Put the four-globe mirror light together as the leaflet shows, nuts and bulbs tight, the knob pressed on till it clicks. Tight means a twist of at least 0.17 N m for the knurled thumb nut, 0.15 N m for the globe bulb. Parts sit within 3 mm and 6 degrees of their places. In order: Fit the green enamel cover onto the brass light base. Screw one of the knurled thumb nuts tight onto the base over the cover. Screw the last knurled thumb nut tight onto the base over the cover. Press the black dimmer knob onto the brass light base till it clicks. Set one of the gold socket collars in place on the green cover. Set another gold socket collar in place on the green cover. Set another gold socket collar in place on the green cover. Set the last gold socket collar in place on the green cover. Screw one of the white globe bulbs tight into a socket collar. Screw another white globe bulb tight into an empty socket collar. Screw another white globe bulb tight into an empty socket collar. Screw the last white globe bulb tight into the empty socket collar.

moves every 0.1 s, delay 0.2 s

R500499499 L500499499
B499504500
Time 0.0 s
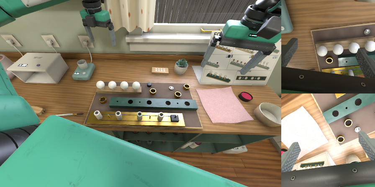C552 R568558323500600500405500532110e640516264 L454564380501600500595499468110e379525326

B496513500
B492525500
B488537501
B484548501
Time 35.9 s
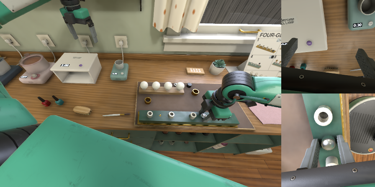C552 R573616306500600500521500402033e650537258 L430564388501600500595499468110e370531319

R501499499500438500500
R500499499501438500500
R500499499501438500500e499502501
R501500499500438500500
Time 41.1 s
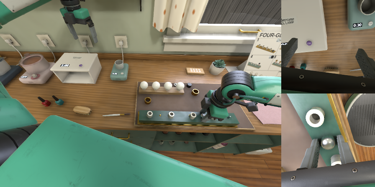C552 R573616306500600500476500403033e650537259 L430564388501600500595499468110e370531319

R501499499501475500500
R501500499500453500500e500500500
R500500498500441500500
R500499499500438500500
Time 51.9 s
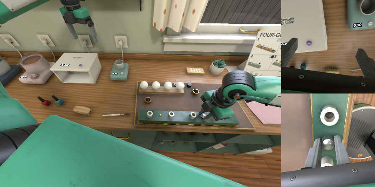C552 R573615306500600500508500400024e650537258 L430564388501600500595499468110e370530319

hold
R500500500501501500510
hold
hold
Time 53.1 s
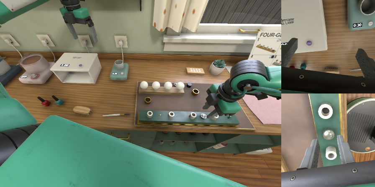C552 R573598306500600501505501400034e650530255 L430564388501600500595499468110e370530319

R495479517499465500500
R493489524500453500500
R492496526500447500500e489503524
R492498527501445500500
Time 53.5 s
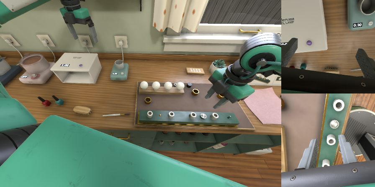C552 R571590313500600500548500412039e647528259 L430564388501600500595499468110e370530319

R492499527501444500500
R492499526501444500500
R492499526501444500500e487507523
R492499527501445500500
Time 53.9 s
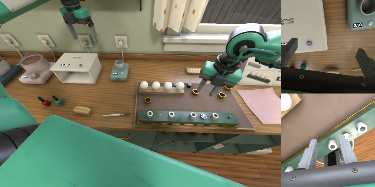C552 R567590326500600500598500483039e643530269 L430564388501600500595499468110e370530319

R492499527501445500500
R492500526500444500500
R492499526501444500500e484508522
R492499527501444500500e484507521
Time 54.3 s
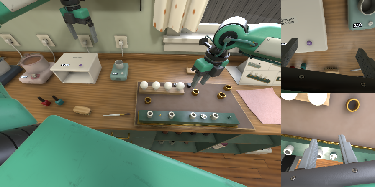C552 R563590336500600499587501550039e637534278 L430564388501600500595499468110e370530319

R492499527501445500500e484507520
R491500526500445500500e483508520
R492499526501444500500
R492499527501444500500
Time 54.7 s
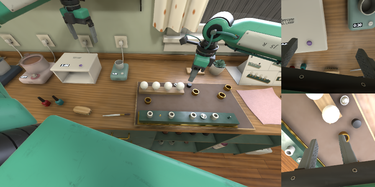C552 R559590349500600499515501599039e631536286 L430564388501600500595499468110e370530319

R492500526501444500500
R492502525500445500500
R493510522501451500500
R495519517501459500500e486511513
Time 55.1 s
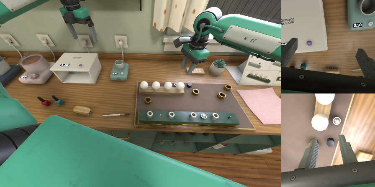C552 R556590359500600499447500585039e623540293 L430564388501600500595499468110e370530319

R498534509501471500500
R500543503501481500500
R501541500500489500500
R501530499500493500500
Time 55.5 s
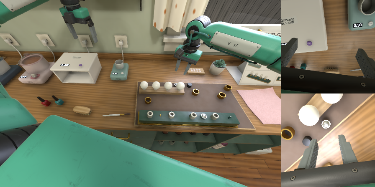C552 R554605364500600500414500551039e620547296 L430564388501600500595499468110e370530319

R500516499
hold
hold
hold
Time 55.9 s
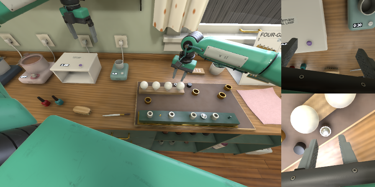C552 R554612364500600500412500548039e620551297 L430564388501600500595499468110e370530319

R502502496501499500500
R503507494501499499500
R503515495
R502521497
R501524498
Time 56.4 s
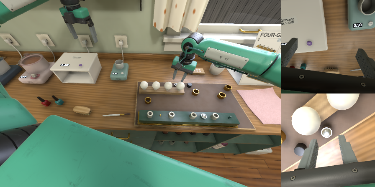C552 R555614363500600501412500547039e621553296 L430564388501600500595499468110e370530319

R501522499
R500514499
R500507499
hold
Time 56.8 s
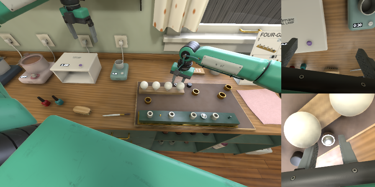C552 R555623363500600500412500547039e621557296 L430564388501600500595499468110e370530319

R501500499
R501499499500500500461
hold
hold
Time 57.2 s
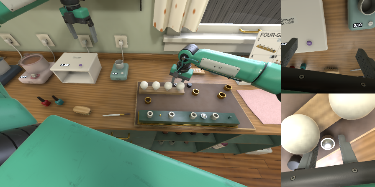C552 R555624363501600501412500547039e621558296 L430564388501600500595499468110e370530319

hold
hold
hold
R500487498500498500500
R500474498500495500500
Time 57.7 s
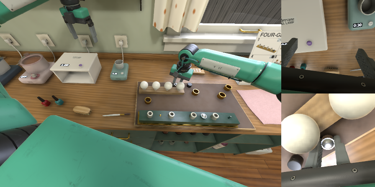C552 R555624363501600500412500547022e621558296 L430564388501600500595499468110e370530319

R500459497500492500500
R498452495500489500500
R495454489500485500500
R490464480500481500500
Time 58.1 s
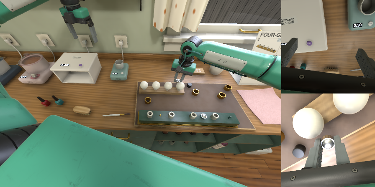C552 R554607362501600501406500535022e622551296 L430564388501600500595499468110e370530319

R484477469500475500500
R479486461500469500500e504492496
R476494454499466500500e503495497
R474498451499465500500
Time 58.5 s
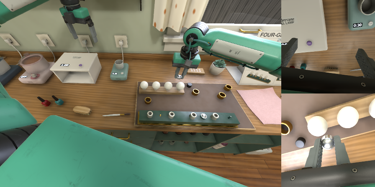C552 R548599351500600501400500503022e624545294 L430564388501600500595499468110e370530319

R472501450499464499500
R472501450499464499500
R472500449499464500500
R473500450499464500500
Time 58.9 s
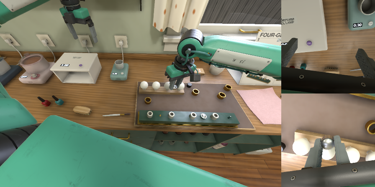C552 R537599331501600501412501453022e623545294 L430564388501600500595499468110e370530319

R474503452499464500500e489500509
R476506457500466500500
R483510469500474500500
R491512482499483500500
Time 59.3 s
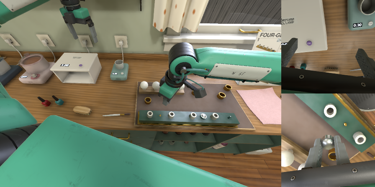C552 R525601310500600501450501413022e619545298 L430564388501600500595499468110e370530319

R497508492499491500500
hold
hold
hold
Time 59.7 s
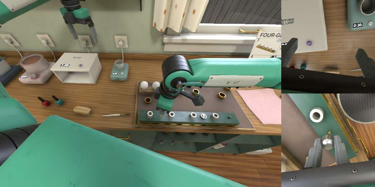C552 R524604307500600500461500408022e617547299 L430564388501600500595499468110e370530319

R499505498500494500500
R498511498500489500500
R498518498500491501500
R499520498
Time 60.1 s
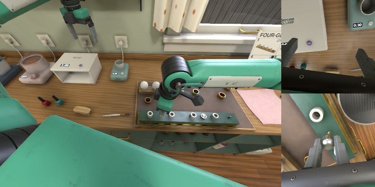C552 R523606307501600500468500405022e616549300 L430564388501600500595499468110e370530319

R501517498
R501511499
R500508499
R500508499500504500500
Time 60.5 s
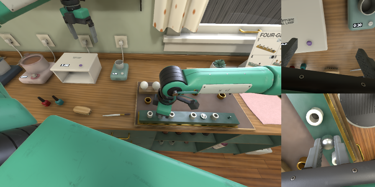C552 R523613307499600500471500404022e616554300 L430564388501600500595499468110e370530319

R501506499500524500500
R502502499500547500500
R502502499500559500500
R502502499500561500500e500502501
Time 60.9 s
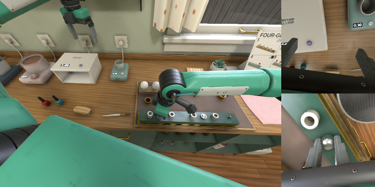C552 R523615307500600501441500419022e616556300 L430564388501600500595499468110e370530319

R501502498500562500500
R501502498500562500500
R501502498500562501500
R501502498501562501500
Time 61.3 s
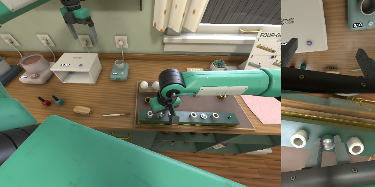C552 R523615307500600500400500504022e616556300 L430564388501600500595499468110e370530319

R501502498501562501500
R501502498500562501500e502503499
R501502498500562501500
R500502498501562501500
